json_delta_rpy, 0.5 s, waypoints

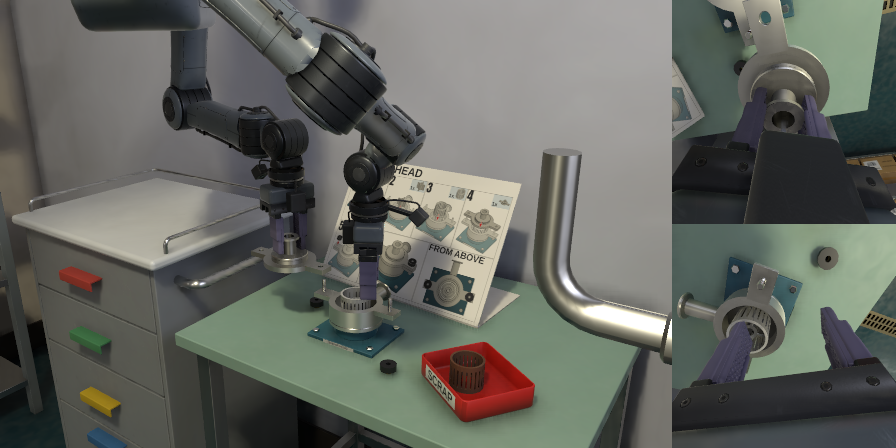R 349 -102 137, 0 0 -100, -18 -98 0, 74. L 207 24 169, 0 0 -100, -89 -46 0, 37. Base. Camera 218 -1106 593, 7 94 -32, 100 -8 -1

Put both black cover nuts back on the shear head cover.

{"right": {"position": {"x": 22.2, "y": -73.7, "z": -19.4}, "rotation": {"roll": -0.1, "pitch": 0.2, "yaw": 19.4}, "grip": 0.50}, "left": {"position": {"x": 79.5, "y": -42.5, "z": 1.5}, "rotation": {"roll": 0.1, "pitch": 0.0, "yaw": 0.0}, "grip": 0.21}, "base": {"forward": -0.1, "left": 0.2, "turn_left": 0.0}}
